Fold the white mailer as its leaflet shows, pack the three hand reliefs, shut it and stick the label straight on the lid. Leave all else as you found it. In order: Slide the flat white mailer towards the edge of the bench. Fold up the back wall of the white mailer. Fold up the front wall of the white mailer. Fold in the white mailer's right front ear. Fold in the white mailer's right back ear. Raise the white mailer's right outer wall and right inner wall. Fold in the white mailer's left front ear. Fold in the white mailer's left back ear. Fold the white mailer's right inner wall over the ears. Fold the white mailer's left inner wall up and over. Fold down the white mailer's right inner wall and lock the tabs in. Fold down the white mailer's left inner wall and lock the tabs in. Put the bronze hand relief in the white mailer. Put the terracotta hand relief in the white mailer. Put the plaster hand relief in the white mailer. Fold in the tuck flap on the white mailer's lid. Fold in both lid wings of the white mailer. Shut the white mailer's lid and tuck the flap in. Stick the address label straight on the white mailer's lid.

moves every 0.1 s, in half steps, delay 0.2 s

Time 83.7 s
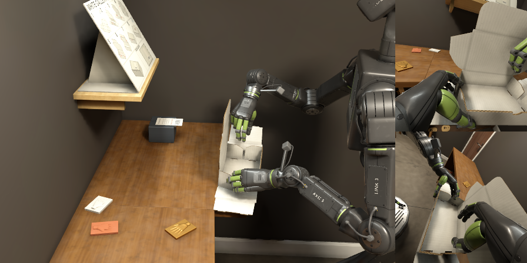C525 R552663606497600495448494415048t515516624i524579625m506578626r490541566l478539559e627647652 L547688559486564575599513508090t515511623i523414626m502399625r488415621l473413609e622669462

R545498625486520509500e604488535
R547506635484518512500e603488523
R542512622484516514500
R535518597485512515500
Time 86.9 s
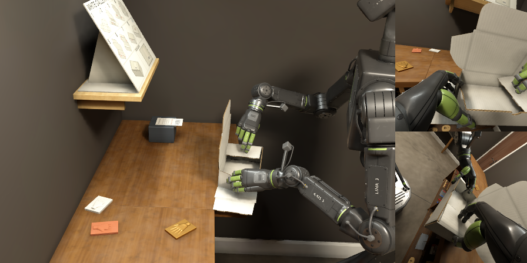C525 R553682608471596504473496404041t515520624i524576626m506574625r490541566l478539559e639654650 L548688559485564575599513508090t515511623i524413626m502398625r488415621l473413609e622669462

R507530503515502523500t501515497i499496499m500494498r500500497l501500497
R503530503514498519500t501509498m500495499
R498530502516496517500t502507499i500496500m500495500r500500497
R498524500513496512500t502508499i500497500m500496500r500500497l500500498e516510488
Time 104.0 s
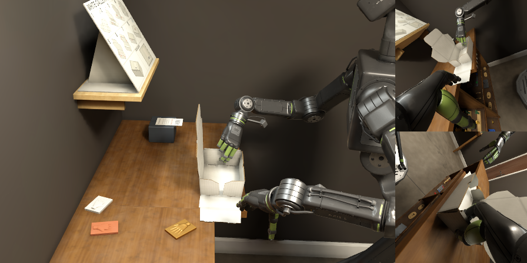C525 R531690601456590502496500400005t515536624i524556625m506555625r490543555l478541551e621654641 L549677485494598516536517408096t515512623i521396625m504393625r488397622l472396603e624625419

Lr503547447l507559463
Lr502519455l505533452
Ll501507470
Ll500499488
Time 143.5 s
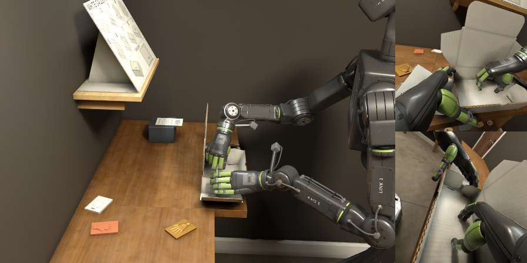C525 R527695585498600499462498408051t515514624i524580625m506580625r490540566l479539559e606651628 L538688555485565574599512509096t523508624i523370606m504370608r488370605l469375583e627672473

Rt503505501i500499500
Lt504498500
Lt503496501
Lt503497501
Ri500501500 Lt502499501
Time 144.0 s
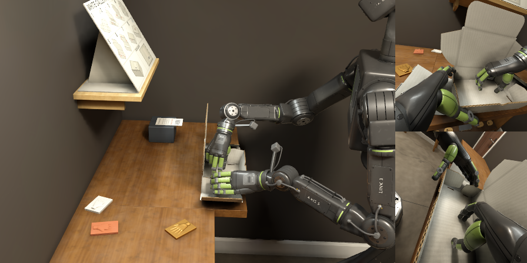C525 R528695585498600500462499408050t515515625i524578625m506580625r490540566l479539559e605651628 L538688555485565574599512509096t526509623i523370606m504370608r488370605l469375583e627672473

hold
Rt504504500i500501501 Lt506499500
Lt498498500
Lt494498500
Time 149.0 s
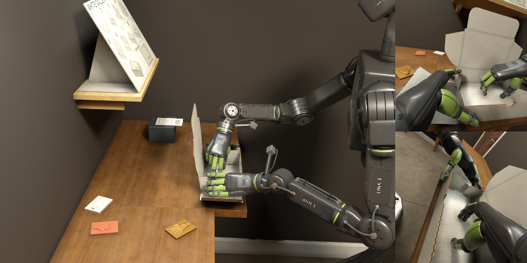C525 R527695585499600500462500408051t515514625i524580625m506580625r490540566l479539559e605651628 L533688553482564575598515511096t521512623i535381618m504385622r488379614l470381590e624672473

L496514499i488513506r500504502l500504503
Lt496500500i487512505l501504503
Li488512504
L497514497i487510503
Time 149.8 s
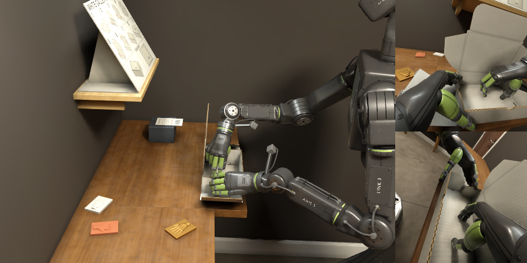C525 R528695585499600499462499408050t515514624i524579626m506579625r490540566l479539559e605651628 L533687553482564575598515511096t513513622i527394624m502394625r488393622l472395602e624672472

R496500501500500500500 L496502501500500500500t502498501i486509502m504499500
L498502500t502498501i485508501m505499500
R498502498t501500500i500499500 Lt503497501i485506500
Rt498498500 Li485505499
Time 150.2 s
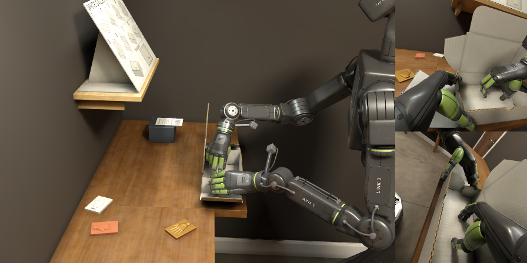C525 R527695586499600500462499407048t518516624i523580626m506579625r490540566l479539559e605651628 L532686553481563575598518510096t513513622i523398626m501394625r488393622l472395602e624672472

Rt497498500 Li485503499
R502506498t497497500 L503514495500498492500t502498501
R503518497500500498500t496497500i501500500 L504522491499498486500i486501499
R503524497 L504526489498498482500m508500501
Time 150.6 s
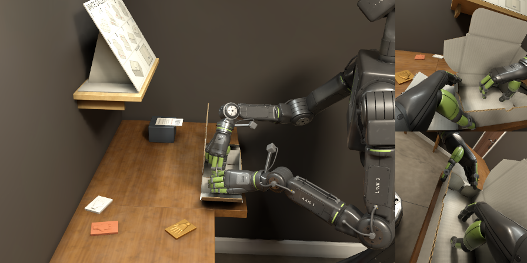C525 R527695585499600499462498408048t517516624i523579626m506579625r490540566l479539559e605651628 L532686553481563575598518510096t515512623i521399626m500393625r487393622l472395602e624672472

R504524499t496498500 L499524486i485502499m508502501
L495522485i484503499m509504501
Rt497498500i501502499 L495520487i482503499m509505502
Lt499500500m508505501
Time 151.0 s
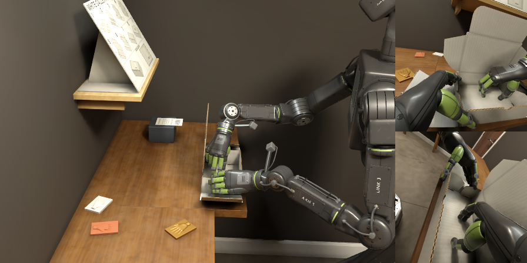C525 R527695585499600499462498408049t516515624i524578625m506579625r490540566l479539559e605651627 L533686553483564575599514510096t516511623i524396625m502390624r488393622l472395602e622672471

Ri500502500 Li481502498m508506502
Rt497498501 Lm508507502
Rt496486501i499512501m500513501 Lt499499500i480501498
Rt497478500i499521500m500525500 L501518494t499499500i480500497m508507501
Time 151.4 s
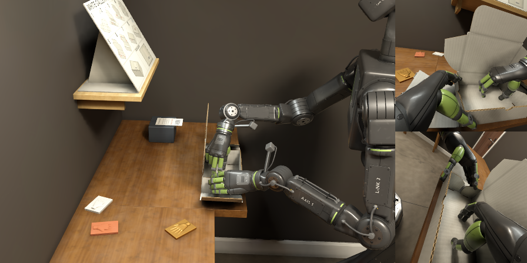C525 R527695585499600499462499408050t515514624i524580625m506579625r490540566l479539559e605651627 L532686553484564575599513510096t516512623i525397625m503391625r488393622l472395602e622672471

R505512503t497473498i499522499m500527499 L502518498t499499500m508508501
R508488507t497470495i500512499m500519498 Lt499500500i480500497
R509446504t500487497i500501500m500506499 Li479500497m507510502
R508400498500498500500t502503501m500497500
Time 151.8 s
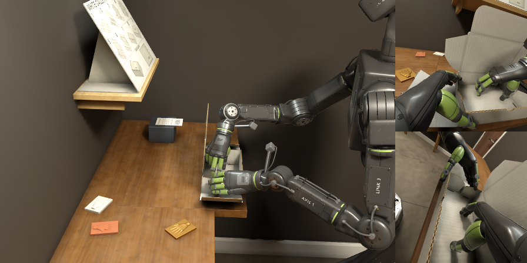C525 R528695585500600500462500408094t513493624i523601625m506604625r490540566l479539559e606651628 L532686552483564575599513511096t515512623i525396625m504390624r488393622l472395602e623672472

R509386502500496500500t503509503m500492501 Lm507511502
R508396510496494501500i500499500 Lt500498500
R507414533488490502500m500496501 L502518502t501498500m507513502
R507422564475484507500 Lt501498500
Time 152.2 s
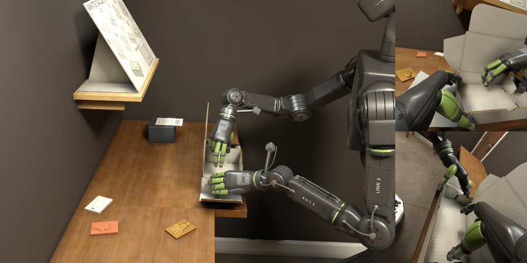C525 R530675585499600499464499407095t515492624i523600625m506602625r490540566l479539559e603646633 L532686552482564574598514512096t514513623i524396624m504390624r488393622l472395602e623672472

R508438584465482509500 Lt501498501m507514503
R506460587459486511500 Lt501497501
R506486578457492511500 Lm507515503
R506512568459496511500 Lt501497501i480501498m507516503
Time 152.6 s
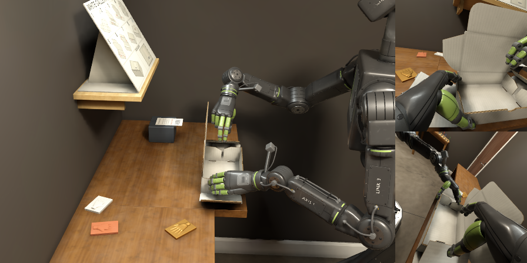C525 R531659599494597478475477406091t515494625i523599625m506600625r490540566l479539559e606643641 L532686552482564574598514512096t515511623i524396624m504390624r488393622l472395602e624672472

R506530556461498508500 Lt502497501i480502498m507517503
R504540540465500507500 Li480503498
R503546524473500506500 Lt501498500m507518503
R500550508482500504500 Lt501498500i480503498
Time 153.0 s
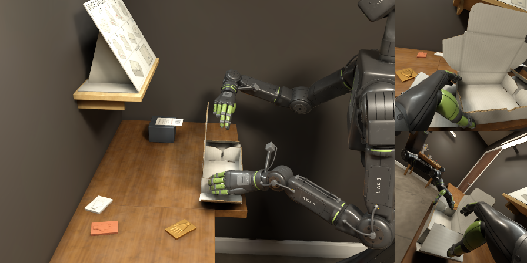C525 R532662612488585449480447417091t515494625i523599625m506600625r490540566l479539559e610646642 L532686552482565574598514512096t515510623i524396625m504391625r488393622l472395602e624672473

R499556496488500502500 Li480503498
R500564490492500502500 Li481504498m507518502
R500554490496500501500 Li481505498m507519502
R500526492 Li481507499
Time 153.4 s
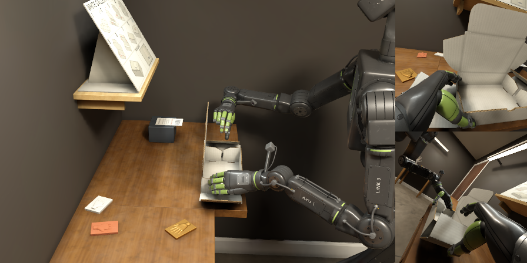C525 R533674613485576437482436426091t515494625i523599625m506600625r490540566l479539559e609648638 L532686552481565574598514512096t516510623i524397625m504391625r488393622l472395602e624672473

R500504498 Lm507519502
R500500500500500500500 Li481507500m507519502
Lt501497501i482509500m507520502
Lt501498500i482510500
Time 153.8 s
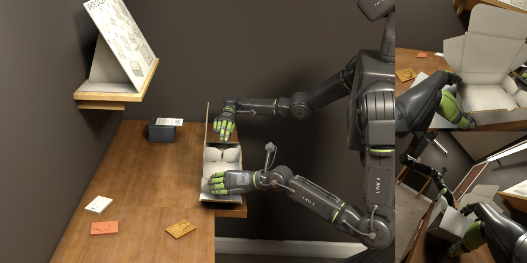C525 R532679612485576436482435426091t515494625i523599625m506600625r490540566l479539559e608648637 L532686552481564574598514512096t515510623i524398625m504392625r488393622l472395602e624672473

hold
Li482511500
Lm508519502
Li482511501
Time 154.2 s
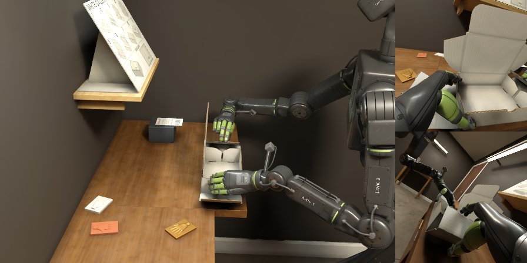C525 R532679612485575436482434427091t515494625i523599625m506600625r490540566l479539559e608648637 L532686552481564574598514512096t516510622i524399625m503393625r488393622l472395602e624673473

Li482512501
Li482511500
Lt500497501i482509499m508519501
Li482508499
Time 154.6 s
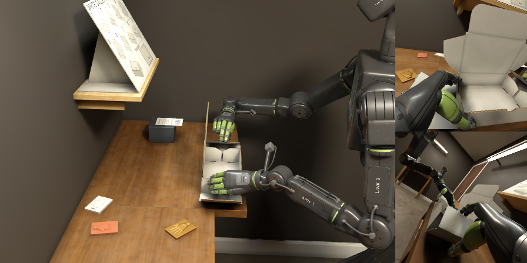C525 R532679612485575436482434427091t515494625i523599625m506600625r490540566l479539559e608648637 L531686552481564574598514513096t516511622i524400626m504394626r488393622l472395602e624673473

Li482507499
Lt500497501
hold
Rt500505500i501493500m500494500 Lm508518501
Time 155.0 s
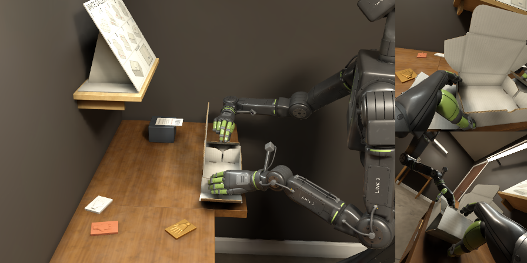C525 R532679612485575436482434427091t515494625i523599625m506600625r490540566l479539559e608648637 L531685552481564574598514512096t516511623i524401626m504394626r488393622l472395602e623672473

R500500490502500500500t500511500i501487500m500488500
R500500482504500499500t500511500i500488500m500488500
R499500478508500498500t500510500i500488500m500488500
R498498480510500498500i500494500m500489500 Lm509518501
R500500480512500498500t499500500i500499500m500500499
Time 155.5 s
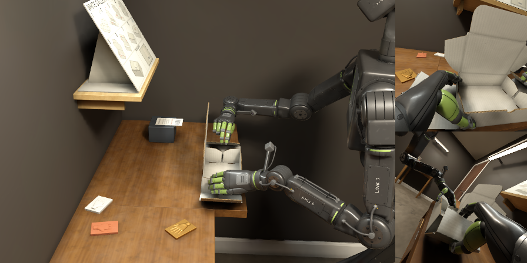C525 R532679609485578439482437424068t515504625i524585625m506588626r490540566l479539559e609649636 L531686552482564574598514512096t515511623i524401626m504394625r488393622l472395602e623672473

R499500478512500498500t501514500i499497500m500497499r500500499l500500499 Lt500496501
R500498480514500497500t502528498i499491499m500492498r500500497l501500497 Li482507499
R498498482514500497500t503536496i499486499m499485498
R498500482514500497500t503534496r500500497l501501497 Lm509518501
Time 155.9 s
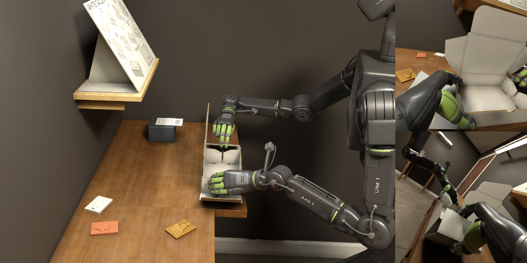C525 R532680605487584447481445418066t514504624i524584625m507587625r490540565l479539558e611651636 L531686552482564574598514512096t515511623i524401626m504394625r488393622l472395602e623672473

R498500482514500497500t504535495i499484498m499483497r500500497l501501497 Li482508500
R500502482512502498500t504535494i499484498m500485497
R500504482512502498500t504535493i498484498m500491498r500500497l500500498 Lt500497500i482508499
R499506484513500495500t504533494m500494499l500500498 Li482507499
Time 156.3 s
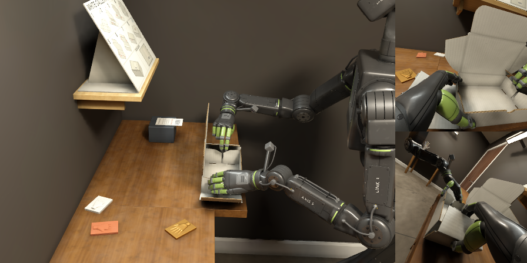C525 R532680603489590457479456413054t514509624i524579625m506576624r490540561l479540554e611651636 L531686552482565574598514512096t515511623i524401626m504394625r488393622l472395602e623672473

R499504484511500496500t504530495i499488499r500501497l500500498 Lt500497501
R499504488506500499500t504526496i499489499m500497500l500501498
Rt504522497i499492499m500499500 Lt500497501
Rt504518498i499493499m500500501r499501499
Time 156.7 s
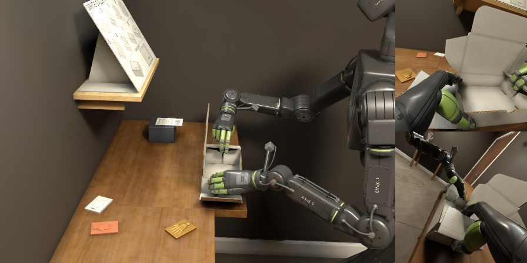C525 R532681602491594467478465409053t514510624i524578625m506576624r491540558l479540552e611651636 L532686552482564574598514512096t515511623i524401626m504394625r488393622l472395602e623672473

Rt504515499i499494500m500501500l500501499
Rt504514499i499495500r499501499
Ri499494500r500502499
Rt504518499i499492500m500498500 Lt501497501
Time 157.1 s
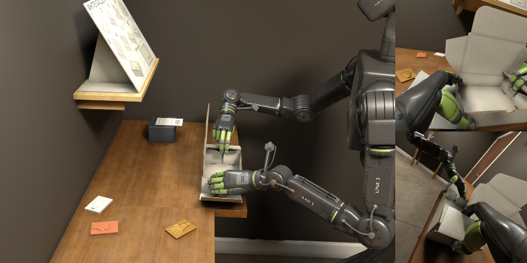C525 R532682602491594467478466409055t514509624i524579625m506578625r490541557l478541551e611651636 L532686552482564574598514512096t515511623i524401626m504394625r488393622l472395602e623672473

R501502494t504520499m500497500 Li482508499
Rt504521498i499491499
hold
Rt504520498
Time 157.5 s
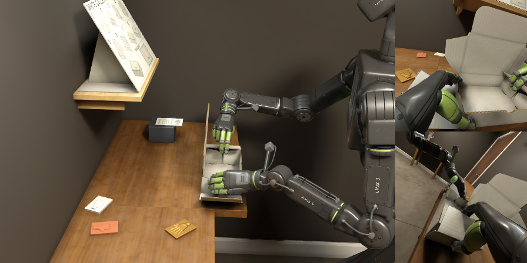C525 R532681602491594467478465409055t515509624i524579625m506578625r490543556l478542551e611651636 L532686552482564574598514512096t515511623i524401626m504394625r488393622l472395602e623672473

Lt501497500
Li482509500
Lm510518502
hold
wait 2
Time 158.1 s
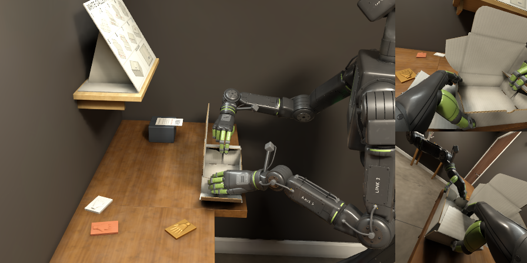C525 R532681602491594467478466409055t515509624i524579625m506577625r490543556l478542551e611651636 L532686552482565574598514512096t516511622i525401626m504394625r488393622l472395602e623672473

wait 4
Li482508500
hold
hold
Rt505519498 Lt500497501i482507499
hold
Lt500497501i482505499
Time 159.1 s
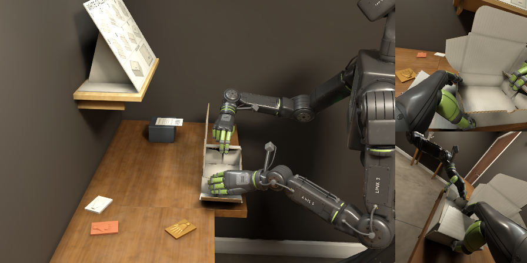C525 R532681602491594467478466409055t515509624i524579625m506577625r490543556l478542551e611651636 L532686552482565574598514512096t515511622i525401626m504394625r488393622l472395602e623673473

hold
hold
Lm509518501
Li481504498
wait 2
Li482505499
Li482507500
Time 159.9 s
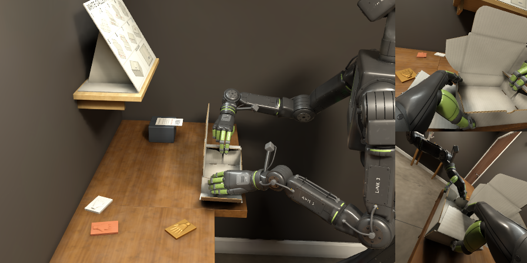C525 R532681601491594467479465409055t515509624i524579625m506577625r490543556l478542551e611651636 L532686552482564574598514512096t515511623i525401626m504393625r488393622l472395602e623672473

hold
Li482506499
Li482505498
Rt504518499m499499500 Li481504498
R502502498494502499500t502509500i499496500 Li482506499
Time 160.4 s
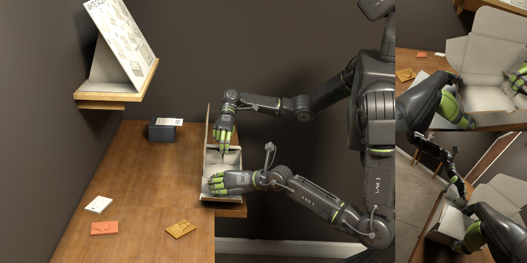C525 R532681601491594467479465409055t515509624i524579625m506577625r490543556l478542551e611651636 L532686552482564574598514512096t515511623i525401626m504394625r488393622l472395602e623672473

R502500500488502501500t500499500i500501500m501500500 Li482507500
R504500501482502504500t500498500i500502500m501502500 Li482508500
R504498501480502504500t501497500i500504500m500505500 Li482507500m508518502
R502494502477502505500t501494500i500510500m500513500r500499502l500499502 Li482506499
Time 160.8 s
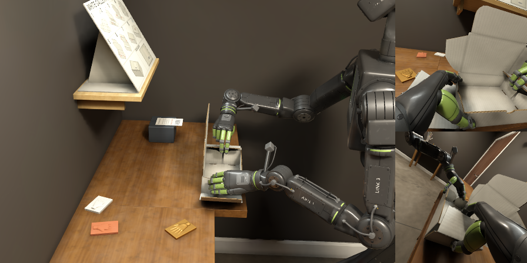C525 R532681601490592462478461411058t515506624i524581625m507578625r490543556l478542551e612652636 L532686552482564574598514512096t515511623i525401626m504394625r488393622l472395602e623672473

R502490502471500508500i500510500r500499504l500499503 Li482505499
R502490502473500508500i500506500m500507500r500497505l501498506 Li482505498
R500492500478500505500t500500501i500501500r500499506l500500504 Li482504498
R499494496484500503500t500502500r500500504l500500502
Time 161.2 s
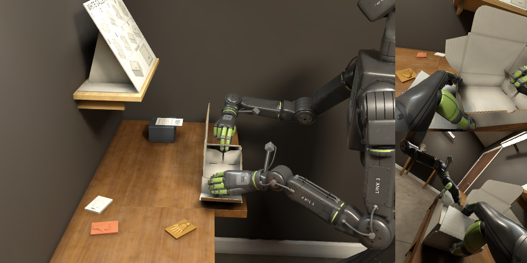C525 R533679601486583446480444420076t515500624i524591625m507590625r490542559l478541553e613653634 L532686552482564574598514512096t515511623i524401626m504394625r488393622l472395602e623672472

R499496494r500501503l500500502 Li482507500
R501498494498500500500t500504500r500500502 Li482508500m508518501
Ri500498500m500499500r500499502l501499503 Lt501497500
Rt500509501i500495500m500497500r500499500l501499501 Li482506499
